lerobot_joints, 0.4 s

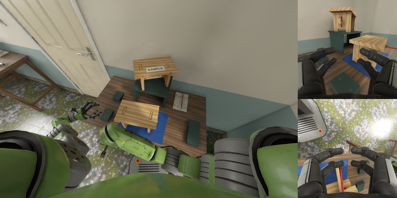R joints -69 -11 44 81 147 116 135, 227 250 156, 2 35 -94, 22 91 34, 15, tips 18 -16 130, 18 16 131, -18 16 131, -18 -16 130. L joints 56 36 10 15 140 -155 33, 467 382 174, 45 -89 0, -89 -45 1, 56, tips 18 36 136, 18 -36 136, -18 -37 147, -18 38 146. Torso joints 781. Base. Camera 103 3 836, 55 -1 -83, -1 -100 0
{"right_j1.pos": -68.8, "right_j2.pos": -11.0, "right_j3.pos": 44.3, "right_j4.pos": 80.7, "right_j5.pos": 147.3, "right_j6.pos": 115.7, "right_j7.pos": 134.9, "right_grip.pos": 12, "right_thumb_x.pos": 18.1, "right_thumb_y.pos": -15.6, "right_thumb_z.pos": 130.2, "right_index_x.pos": 18.4, "right_index_y.pos": 15.6, "right_index_z.pos": 130.8, "right_middle_x.pos": -18.4, "right_middle_y.pos": 15.6, "right_middle_z.pos": 130.7, "right_ring_x.pos": -18.4, "right_ring_y.pos": -16.0, "right_ring_z.pos": 130.5, "left_j1.pos": 56.1, "left_j2.pos": 35.7, "left_j3.pos": 9.7, "left_j4.pos": 15.0, "left_j5.pos": 140.1, "left_j6.pos": -154.8, "left_j7.pos": 32.9, "left_grip.pos": 44, "left_thumb_x.pos": 18.0, "left_thumb_y.pos": 35.9, "left_thumb_z.pos": 135.6, "left_index_x.pos": 18.4, "left_index_y.pos": -35.9, "left_index_z.pos": 136.0, "left_middle_x.pos": -18.4, "left_middle_y.pos": -37.4, "left_middle_z.pos": 146.6, "left_ring_x.pos": -18.4, "left_ring_y.pos": 37.6, "left_ring_z.pos": 146.4, "t1.pos": 781.3, "forward.pos": 0.0, "left.pos": 0.0, "turn_left.pos": 0.0}

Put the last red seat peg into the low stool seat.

{"right_j1.pos": -64.4, "right_j2.pos": -10.1, "right_j3.pos": 44.2, "right_j4.pos": 79.6, "right_j5.pos": 147.3, "right_j6.pos": 115.0, "right_j7.pos": 130.4, "right_grip.pos": 12, "right_thumb_x.pos": 18.1, "right_thumb_y.pos": -15.3, "right_thumb_z.pos": 130.2, "right_index_x.pos": 18.4, "right_index_y.pos": 15.5, "right_index_z.pos": 130.7, "right_middle_x.pos": -18.4, "right_middle_y.pos": 15.7, "right_middle_z.pos": 130.6, "right_ring_x.pos": -18.4, "right_ring_y.pos": -16.1, "right_ring_z.pos": 130.4, "left_j1.pos": 56.1, "left_j2.pos": 35.8, "left_j3.pos": 9.5, "left_j4.pos": 14.9, "left_j5.pos": 140.1, "left_j6.pos": -154.8, "left_j7.pos": 32.8, "left_grip.pos": 44, "left_thumb_x.pos": 18.5, "left_thumb_y.pos": 35.3, "left_thumb_z.pos": 135.7, "left_index_x.pos": 18.4, "left_index_y.pos": -36.3, "left_index_z.pos": 136.4, "left_middle_x.pos": -18.4, "left_middle_y.pos": -37.6, "left_middle_z.pos": 146.7, "left_ring_x.pos": -18.4, "left_ring_y.pos": 37.3, "left_ring_z.pos": 146.6, "t1.pos": 781.3, "forward.pos": 0.0, "left.pos": 0.0, "turn_left.pos": 0.0}
